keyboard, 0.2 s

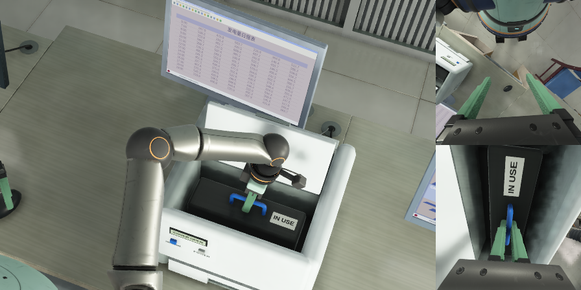R 160 1394 905, -13 99 5, -36 0 -93, 10. L -340 1079 669, 0 100 0, -91 0 -42, 80. Camera 1622, 5 79 61, 100 -6 0

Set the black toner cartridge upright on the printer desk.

R> r46 x10
